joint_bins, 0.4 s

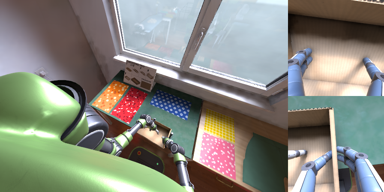R joints -23 -24 93 42 -41 81, 348 -85 37, 39 -4 -92, -4 -100 3, 4, tips 0 -13 146, 12 8 146, -12 7 145. L joints -13 -9 81 41 -68 88, 363 88 15, 1 3 -100, -2 -100 -3, 126, tips 0 76 141, 12 -68 146, -12 -68 146. Torso joints 775. Base. Camera 93 31 1010, 50 25 -82, 45 -89 0

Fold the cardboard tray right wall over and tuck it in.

128 127 127 131 131 123 0 128 128 128 128 128 128 128 128 128 132 131 148 150 106 132 255 128 128 128 128 128 128 128 127 128 128 128 128 128
